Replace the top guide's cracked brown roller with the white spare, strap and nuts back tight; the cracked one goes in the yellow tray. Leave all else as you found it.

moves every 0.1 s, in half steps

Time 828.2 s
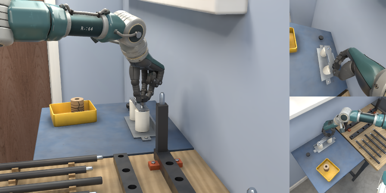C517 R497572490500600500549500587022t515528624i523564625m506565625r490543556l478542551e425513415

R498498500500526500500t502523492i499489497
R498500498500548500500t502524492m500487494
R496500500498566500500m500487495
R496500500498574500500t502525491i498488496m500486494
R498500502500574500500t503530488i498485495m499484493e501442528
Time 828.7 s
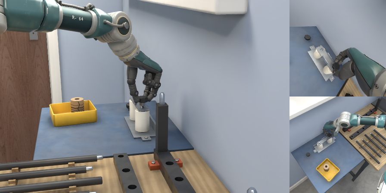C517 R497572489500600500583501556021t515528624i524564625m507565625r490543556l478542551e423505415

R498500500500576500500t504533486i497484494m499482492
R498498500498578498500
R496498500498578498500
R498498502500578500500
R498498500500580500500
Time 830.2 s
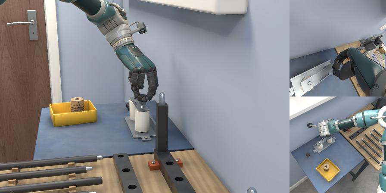C517 R497570490500600500573500432021t515528624i524564625m506564625r490543556l478542551e433487446

R496500498t502522493i498491497
R496502498t502523492i498490497m500488495
R498504500t502524492i498489497m500487495
R498506500
R496508500
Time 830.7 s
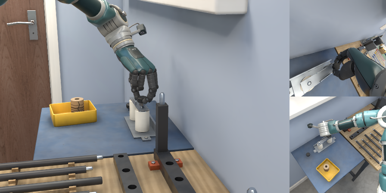C517 R497572489500600500573500432021t515528624i524564625m506564626r490543556l478542551e433487446

R496510500
R496510500
R496498500t502526491i498488496m499486494
hold
hold
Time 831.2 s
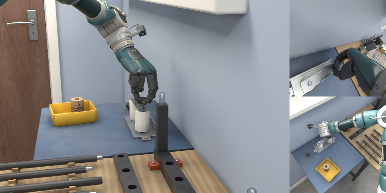C517 R497572490500600500573500432021t515528624i523564625m506564625r490543556l478542551e434488446

R496498500t503527490
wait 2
R498500500500466500500t502522493i499490497m500488495
R498500500500428500500
R498500500502406500500t501523492
R498500502502400500500t498527491i498488496m500488495
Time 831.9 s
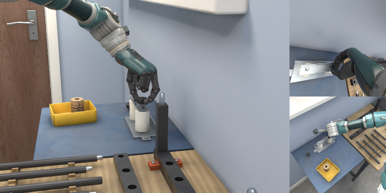C517 R497572489499600500597501476019t523529624i524564625m505561625r490543556l478542551e430491433

R498500504502402500500t494529489i498486495m500489495
R497500506502408500500t489529488i498484494m500489495e472548430
R496498504502414500500t486527489m501489495
R497498506502418498500t483526489
R496498504502422498500t480524490i498485495
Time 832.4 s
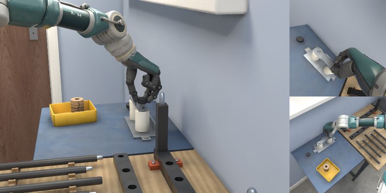C517 R497573491500600500585500552012t525534623i523558623m505563625r490543556l478542551e424504417

R498496498502424500500t482521491i498492497m501487494e502564474
R503496494502424500500t484518492i499500500e511568485
R507496491502438500500t496517494i500499501m500488496e516558497
R507496491502476498500t495512496i500500501m499491497
R505496493500516500500t495507498m499493498
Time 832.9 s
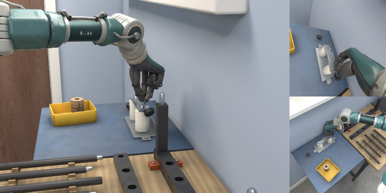C517 R497573489500600500555499583000t518545620i523556624m506553622r490543556l478542551e425517413

R494498501498548500500t497486505i501506502m500509504r500497510l501497509
R492498503498568500500
R494498503500558500500
Rl500500502
hold
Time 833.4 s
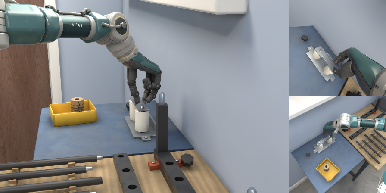C517 R497573490500600500583500556015t515532625i524562625m506562625r490540566l479539560e424515412

hold
hold
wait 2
Rt500499500i500503501m500500499
Rt500490502i499513503m499493494
Rt499474502i498528502m499482476
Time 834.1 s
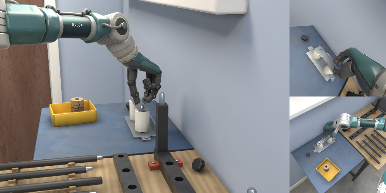C517 R497573490500600500583500556019t515529625i524566627m506560624r490540566l478539560e424515413

Rt500463499i496535498m500483461
Rt501467496i493530495m501491464
Ri494517496m501500475
Rm501500488
Ri498501500m500500494
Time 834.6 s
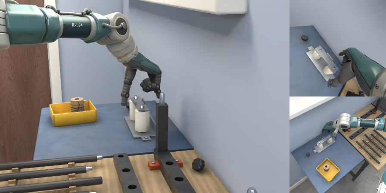C517 R497573490500600500583500556071t515489623i516606624m506544577r490540566l478539560e424515413

hold
hold
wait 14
R496486500t500504502i500495502
R494472497500498498500t500513502i500489502
R489462491499488494500t500517501i500485501
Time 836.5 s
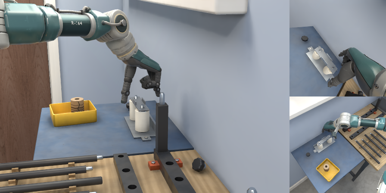C517 R497570489500600500582500557064t515493624i515600625m506543574r490540566l478539560e423515412

R487458485499476488500t500512500i500488500
R482454476499470486500t500509499i500490499
R479454464499466484500t500511500i500489500
R476462452499464484500t500514500i500488500
R473470446499464484500t500506500i500496500
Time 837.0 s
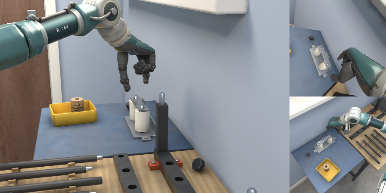C517 R493559481513599501564491576033t515514624i515579625m506543574r490540566l478539560e417533404

R471476442497466486500t500515498i501486498m500500497r500500498l500500498
R473482440497466486500t499500500i500497500m500501500r500500501l501500500
R474486438497464484500t500498500i500499500m500500501r500500501e476576502
R474488436497464484500t500497501e476562502
R476492434497466484500e480548504
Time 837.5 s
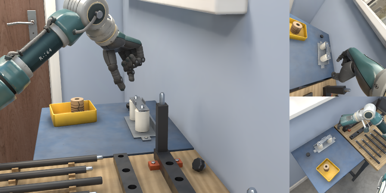C517 R487555465527596505535485593026t515518624i516574625m506543574r490540566l479539560e411556404

R480494434497466486500
R482496433497466486500
R484498431497464486500
R486500431497464484500
R488502433497466484500
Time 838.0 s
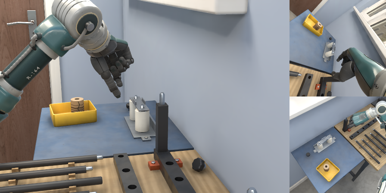C517 R483554448537592514501485599025t515519624i515575625m506543575r490540566l479539560e408565406

R488502435497466486500
R490504437497466486500e495484488
R491502443497466484500e488470479
R492502451497466484500e486464477
R493500463497466484500e494464482
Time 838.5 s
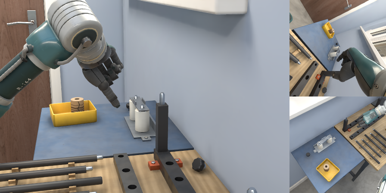C517 R481555432544586525469489594025t515519624i515575625m506543575r490540566l479539560e405561403

R495502472497468486500e499466486
R497500484497478492500e501474492
hold
hold
R498500502
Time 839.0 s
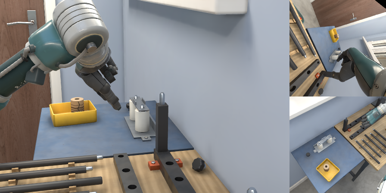C517 R480555428545584531453493588025t515519624i515575625m506543575r490540566l479539560e405556401

hold
hold
B501497500
B504489500
B508478500
B511469500
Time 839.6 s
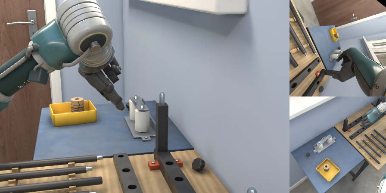C517 R483555426545584531454493588025t515519624i515575625m506543575r490540566l479539560e409556398

B513465500
B513466500
B511472500
B507482500
hold
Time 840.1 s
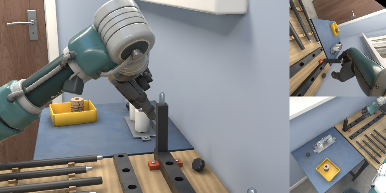C517 R498556415545584531454492588025t515519624i515575625m506543575r490540566l479539560e422556388

hold
hold
hold
hold
hold
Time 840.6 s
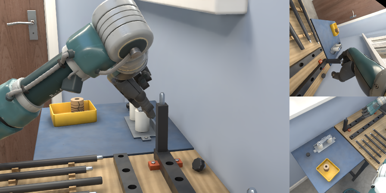C517 R497555416545584531454493588025t515519624i515575625m506543575r490540566l479539560e422556388

hold
hold
R513512509
R530526517
R549540526
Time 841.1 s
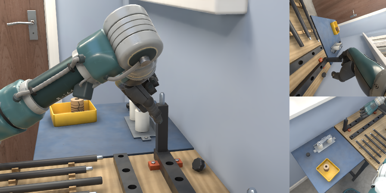C517 R502559418545584531453493588025t515519624i515575625m506543575r490540566l479539560e423555388

R557548531
R561558535
R562564537502500498500
R553566533e531446507
R543562528e527436508
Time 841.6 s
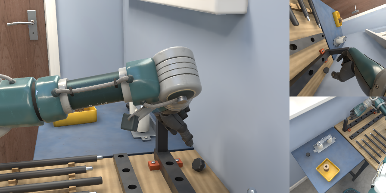C517 R518576426544584531453492588025t515519624i515575625m506543575r490540566l479539560e430545390

R528550522
R517534514
R507516507500502500500
R498504502500502500500
hold
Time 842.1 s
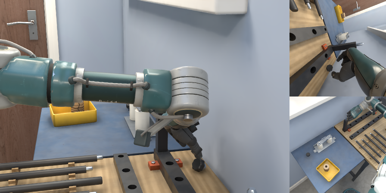C517 R522583429545584530454493588025t515519624i515575625m506543575r490540566l479539560e434533392

hold
hold
hold
R498510500
R502522502
R507528505e526470520
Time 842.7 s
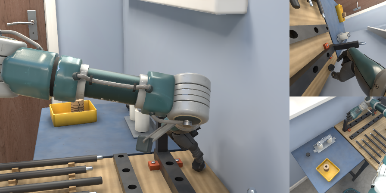C517 R523586429545584530454493588025t515519624i515575625m506543575r490540566l479539560e436529393

R507528507e522486520
R507528507e524490522
R509522509e524500520
R509522509e522510518
R507520507e517514514
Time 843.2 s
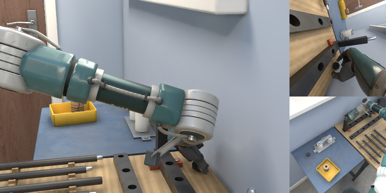C517 R527593431545584530454493588025t515519624i515575625m506543575r490540566l479539560e442528398

R501510506e513510509
R496502502e504506504
hold
hold
hold
Rt500504500i500499500
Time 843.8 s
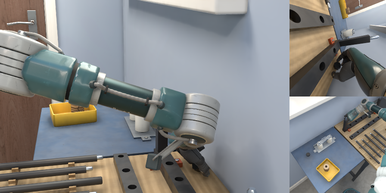C517 R527594431545584530454493588025t515520624i515575625m506543575r490540566l479539560e442529399

Rt500509500i500493500
Rt500511500i500489500
Rt500505500i500489500
Rt500504500i500496500
Rt500506498i500496498m500500499r500500499l500500499
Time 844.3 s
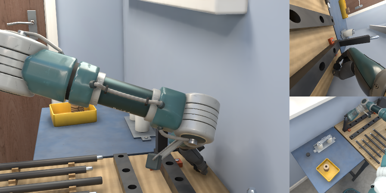C517 R527594431545584530454493588013t515527625i515567626m506543575r490540566l479539560e442529399

Rt501513496i501491497m500500497r500500497l500500498
Rt501518494i502485495l500500497
Rt501516495m500500497r500500497
Ri502484495m500500497r500500497l501501497
Rm500500497r500500497
Rm500500497r500500497l501501498
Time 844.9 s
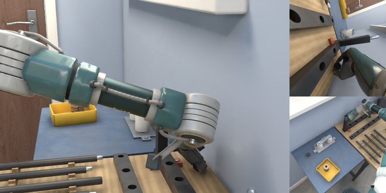C517 R527594431545584530454493588011t515530624i515567625m506544570r490540561l479540555e442529399

Rm500500497r500501497l500500498
hold
Rm500500497r500501497l500500498
R494496503
Rm500500497r500501498l500501498
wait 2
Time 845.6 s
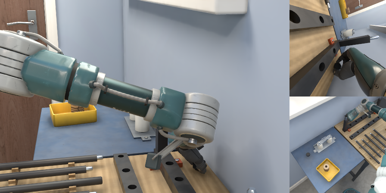C517 R527594431545584530454493588011t515530624i515567625m506544564r490542556l478541551e442529398

R490484497m500501499r499502499l500501500
R481472492
R477464490
R477462488
R475456488500502502500
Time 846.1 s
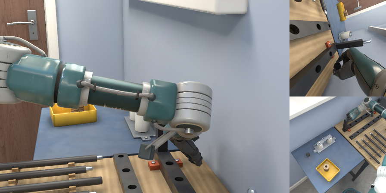C517 R524588429545584530454493588011t515530624i515567625m506545563r490543556l478542551e437532394

R469452487501506508500
R457442488499512516500
R443436489498518524500
R431438492497524528500
R424446499497524530500
